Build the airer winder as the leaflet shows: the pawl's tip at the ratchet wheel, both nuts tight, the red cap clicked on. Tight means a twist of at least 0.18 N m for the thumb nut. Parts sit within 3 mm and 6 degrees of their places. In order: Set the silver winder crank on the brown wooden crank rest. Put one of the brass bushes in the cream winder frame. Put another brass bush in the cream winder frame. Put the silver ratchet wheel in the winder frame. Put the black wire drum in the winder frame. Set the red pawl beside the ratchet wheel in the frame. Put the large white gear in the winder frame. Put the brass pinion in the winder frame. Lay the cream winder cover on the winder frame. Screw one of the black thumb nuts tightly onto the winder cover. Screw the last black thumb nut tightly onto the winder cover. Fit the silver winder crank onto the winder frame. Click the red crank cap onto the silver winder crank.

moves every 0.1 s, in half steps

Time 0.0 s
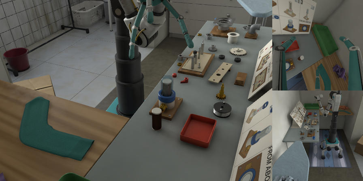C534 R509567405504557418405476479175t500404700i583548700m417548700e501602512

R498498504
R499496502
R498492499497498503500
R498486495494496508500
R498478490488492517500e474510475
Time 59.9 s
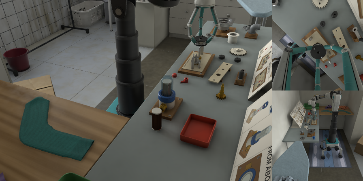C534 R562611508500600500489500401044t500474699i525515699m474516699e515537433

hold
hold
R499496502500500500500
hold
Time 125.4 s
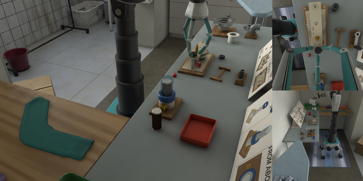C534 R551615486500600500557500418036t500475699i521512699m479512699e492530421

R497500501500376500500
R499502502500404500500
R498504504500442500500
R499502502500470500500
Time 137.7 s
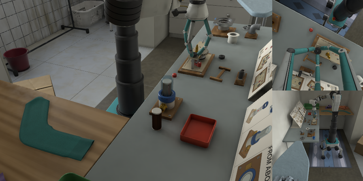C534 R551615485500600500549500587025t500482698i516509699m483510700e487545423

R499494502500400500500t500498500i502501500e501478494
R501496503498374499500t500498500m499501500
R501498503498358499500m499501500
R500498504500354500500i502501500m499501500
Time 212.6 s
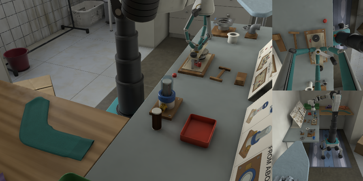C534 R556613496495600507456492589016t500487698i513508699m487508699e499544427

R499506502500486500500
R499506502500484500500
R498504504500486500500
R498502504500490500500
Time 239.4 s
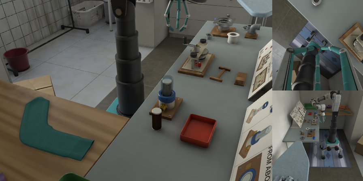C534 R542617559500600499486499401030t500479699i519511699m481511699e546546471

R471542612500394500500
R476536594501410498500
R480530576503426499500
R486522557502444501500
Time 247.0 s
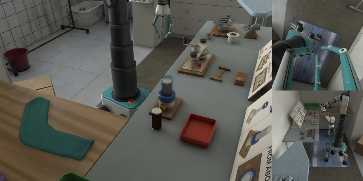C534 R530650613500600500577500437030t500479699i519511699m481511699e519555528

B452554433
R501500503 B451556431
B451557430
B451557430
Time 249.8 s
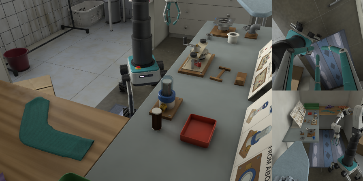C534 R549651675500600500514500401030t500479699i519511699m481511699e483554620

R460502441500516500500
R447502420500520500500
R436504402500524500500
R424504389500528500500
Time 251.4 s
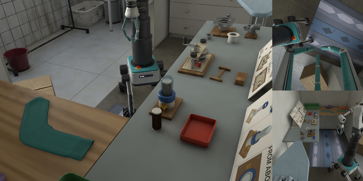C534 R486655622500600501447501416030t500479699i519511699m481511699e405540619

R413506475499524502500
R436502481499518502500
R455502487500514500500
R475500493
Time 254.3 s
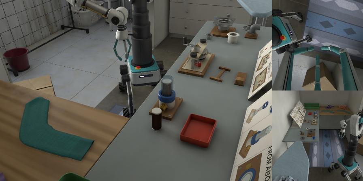C534 R469688617500600501434501425030t500479699i519511699m481511699e391573627

R501560503e493572497
R501560503e493572497
R501562503e493572497
R501558503502500501500e493570495
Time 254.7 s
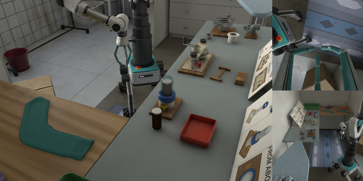C534 R469698617500600501434501425030t500479699i519511699m481511699e390584626

R501558503e493570495
R501556503e493568495
R501554503e492566494
R501556503e492568494
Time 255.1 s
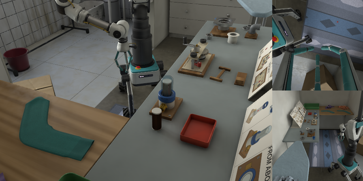C534 R469707618500600502434501425030t500479699i519511699m481511699e389595625

R501556503e492568494
R501554503e492568494
R501556503e492568494
R502554501e492568492
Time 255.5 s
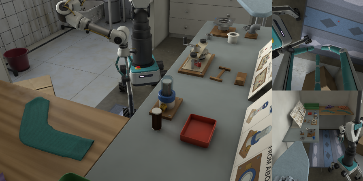C534 R469717618500600502434501425030t500479699i519511699m481511699e388607624

R501556503e492570492
R501554503e491568492
R499554502e491568492
R500554500e492570492
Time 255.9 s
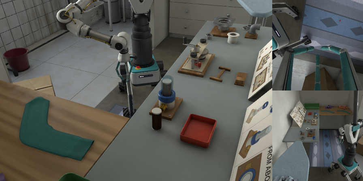C534 R469726618500600502434501425030t500479699i519511699m481511699e387618622

R501554503e492570492
R502554501e493570491
R501556503e493570491
R499556502e493572491
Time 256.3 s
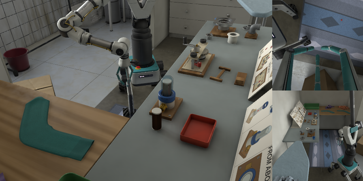C534 R469735618500600502434501425030t500479699i519511699m481511699e386629621

R500556500e492572492
R502556501e492572492
R502552501e492570492
R502552501e492570492
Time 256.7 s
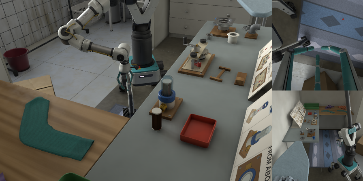C534 R469744618500600502434501425030t500479699i519511699m481511699e385641619

R500552500e492572494
R500550500e492572494
R500546500497500501500e492570494
R503538499e492562494
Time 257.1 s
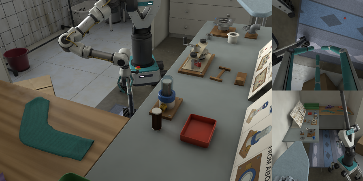C534 R469753618500600501434501425030t500479699i519511699m481511699e384653618

R503528499e494550499
R501520498e494536504
R500512500e495524507
R501506498
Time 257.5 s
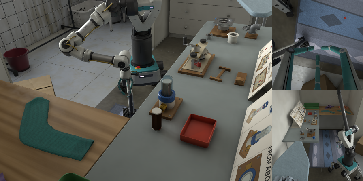C534 R469756617500600501434500425030t500479699i519511699m481511699e383660618

hold
R502498501498500499500
hold
hold
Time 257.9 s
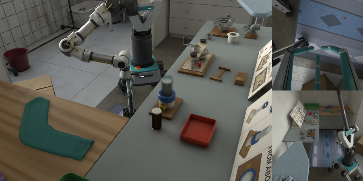C534 R469756617500600500434500425030t500479699i519511699m481511699e383660618

hold
B503500500
B512501500
B526502500
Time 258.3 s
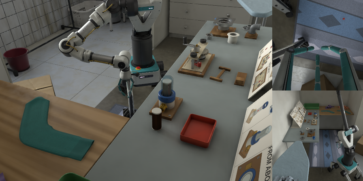C534 R470756614500600500434500425030t500479699i519511699m481511699e383660617

B541504500
B552505499
B559506499
B562506500
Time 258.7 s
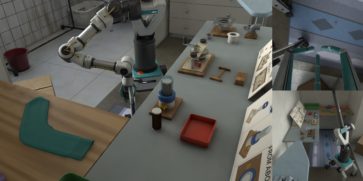C534 R475756592500600500434500425030t500479699i519511699m481511699e388660597

B561506500
B555506500
B546505500
B533503500
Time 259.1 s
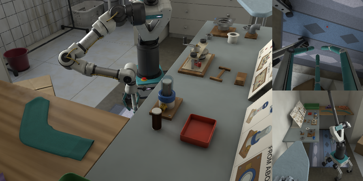C534 R480756571500600500433500425030t500479699i519511699m481511699e393660575

B519502500
hold
hold
hold
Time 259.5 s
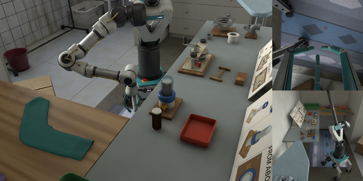C534 R481756568500600500434500425030t500479699i519511699m481511699e394660570

hold
R507508494t500497500i503502500m497502500
R515518485t500495500i504502500m496502500
R527536473
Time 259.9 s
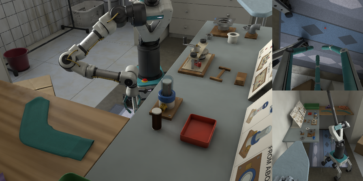C534 R482758567500600500434500425038t500475699i522512699m478513699e395661570

R536552461i502501500
R548570449
R558586438
R566600428
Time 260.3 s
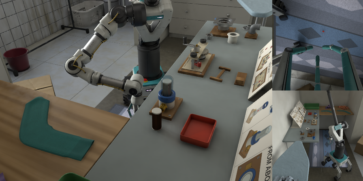C534 R490770558500600500434500425040t500474699i523513699m477513699e403668566

R568608423
R568612425
R562614433
R548614449
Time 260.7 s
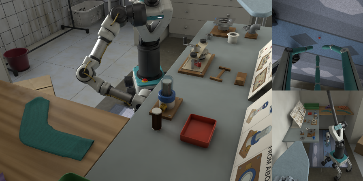C534 R500788546500600501433500425040t500474699i523513699m477513699e418678561

R533612464
R518610479
R508608491
R503600497
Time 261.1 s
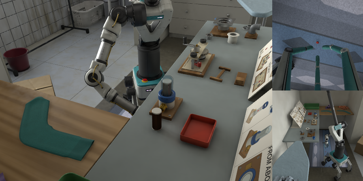C534 R503807543500600501433500425040t500474699i523513699m477513699e429686562

R501588498
R499568502
R499548502
R499526502
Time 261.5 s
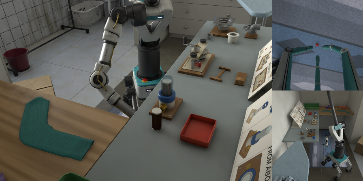C534 R503818543500600500434500425040t500474699i523513699m477513699e435690564

hold
R502502501
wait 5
R498498499
hold
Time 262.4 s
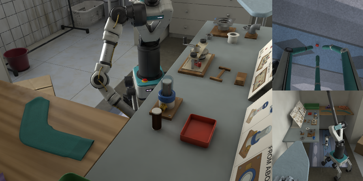C534 R504819543500600500434500425040t500474699i523513699m477513699e436691564

hold
hold
R500500500500512500500
R500502500500524500500
R502506501500542500500
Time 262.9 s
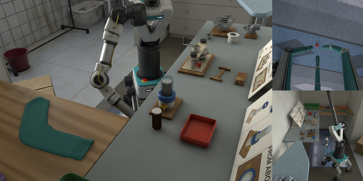C534 R503819542500600500430500429040t500474699i523513699m477513699e436691565

R502510501499560502500
R501516503499580502500
R501520503500596500500
R499522502500610500500
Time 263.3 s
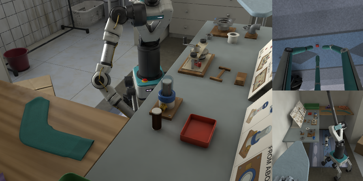C534 R503822542500600500408500461040t500474699i523513699m477513699e437694569

R499524502500620500500
R499526502499626502500
R499526502497628501500
R498524504497620501500
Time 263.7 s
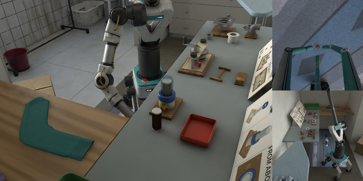C534 R504826543500600501404500528040t500474699i523513699m477513699e440699576

R498522504497610501500
R501518503499594502500
R499516502499578502500
R500510500500558500500
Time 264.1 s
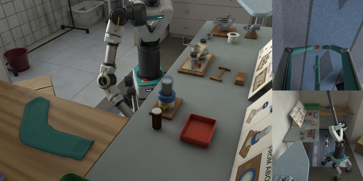C534 R503830543500600500434499575040t500474699i523513699m477513699e443702581

R499508502498542499500
hold
hold
hold
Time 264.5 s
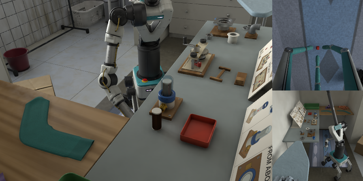C534 R503831543500600500449500586040t500474699i523513699m477513699e444703583

hold
R502508501t500502500i498499500m502499500
R499520502500498500500t500504499i495497499m506497499
R499528502500496500500t500515496i481489494m519489494
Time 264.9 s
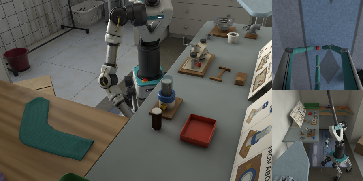C534 R503832543500600500449500586036t500476699i521512699m479512699e445703583

R500528500t500502500i498499500m503499500
R500522500t500510497i488493496m512493496
R500520500t500493502i509506503m490506503
R500516500t500495502
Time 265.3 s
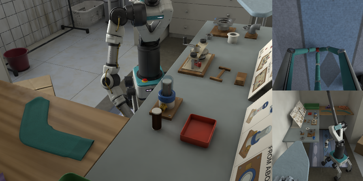C534 R503837543500600500448500585012t500485697i510506696m491506696e448704583

R500514500
hold
R500504500
hold
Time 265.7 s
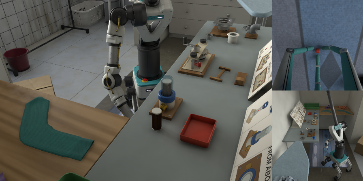C534 R503839543500600500448500585032t500477700i519512699m480511699e450704582

hold
hold
hold
R500498500
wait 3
Rt500505500i497498501m503498501
hold
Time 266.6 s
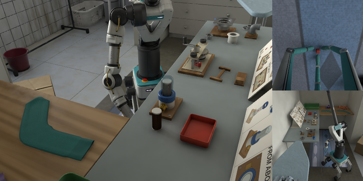C534 R503839543500600500448500585031t500479700i519511699m481511699e451704582

Rt500505500i496497500m504498500
Rt500505500i495497500m505497500
Rt500505500i495497500m505497500
Rt500505500i496497500m505497500
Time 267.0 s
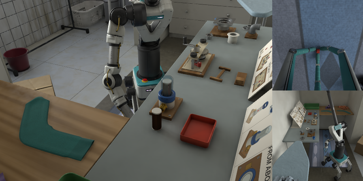C534 R503839543500600500448500585017t500486700i513508700m487508700e451704582

Rt500505500i495497500m505497500
Rt500503499i496498498m504498498
Rt500506497i491495496m509494496
Rt500507497i491494496m509494496
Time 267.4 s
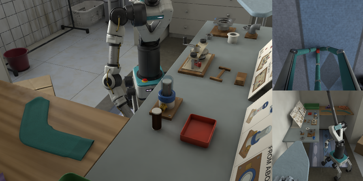C534 R503839543500600500448500585014t500487700i512507700m488507700e450704582

hold
R502498501
hold
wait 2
R499490502
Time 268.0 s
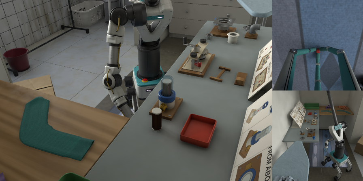C534 R503840543500600500448500585013t500487699i511507699m489507699e451704582

R499484502
R499476502
R500472500
R500470500
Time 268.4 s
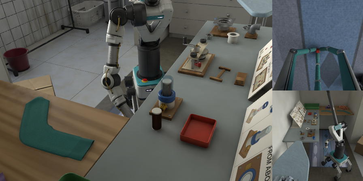C534 R503837543500600500448500585013t500487699i511507699m489507699e448704583

R500470500i493494497m507494497
R500472500
R498476499
R500482500
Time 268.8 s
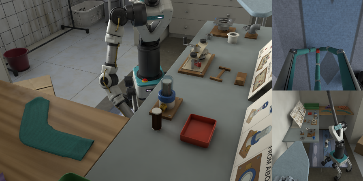C534 R503833543500600500448500585013t500487699i511507699m489506699e445703583

hold
hold
hold
R500490500
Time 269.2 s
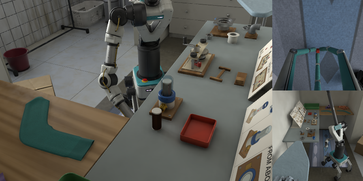C534 R503832543500600500448500585013t500487699i511507699m489506699e444703583

R500480500i493493497
R500466500
R499452502
R499436502
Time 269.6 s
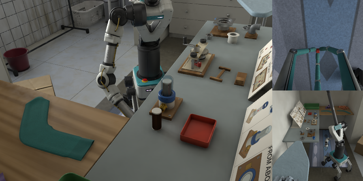C534 R503826543500600500448500585013t500487699i511506699m489506699e441702583

R502422501
R500406500
R497390501502498501500
R491374500
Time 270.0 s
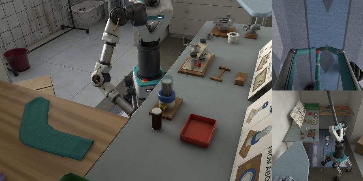C534 R503811543500600500447500585013t500487699i511506699m489506699e433700583

R484362502501496503500
R474352504499494502500
R467346505500492500500
R460344507502492501500
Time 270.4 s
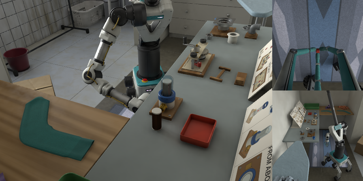C534 R500791543500600499445501584013t500487699i511506699m489506699e422693581

R457344508502490501500
R456344507502490501500
R453344508502490501500
R454348506502490501500
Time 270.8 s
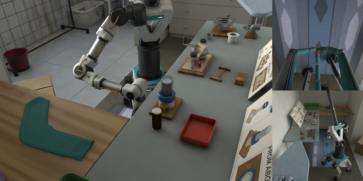C534 R492763544500600499440501580013t500487699i511506699m489506699e410684578

R456352507501490503500
R460362507501490503500
R465374506501492503500
R469390506502492501500
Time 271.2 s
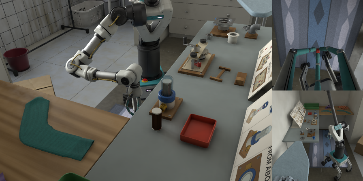C534 R485741545500600499436500577013t500487699i511506699m489506699e402674575

R472404505502494501500
R476420505502494501500
R481434503
R488452503
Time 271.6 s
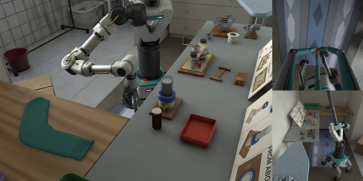C534 R481728546500600500434500575013t500487699i511506699m489506699e398668574

R492464503502498501500
R495478502i493494497m506494497
R497488501
hold
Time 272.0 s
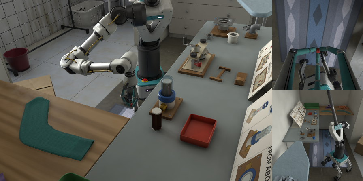C534 R480725546500600500433499575013t500487699i511506699m489506699e397666573

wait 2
R502494501
R502486501497500501500e499492506
R502476501e500482509
R502468501e501470513
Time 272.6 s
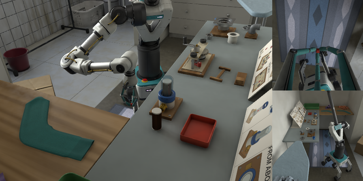C534 R480723546499600500433500575013t500487699i511506699m489506699e397665573

R502460501e499460513
R503454499e501452513
R502444501498500499500e500442515
R502436501e500436515
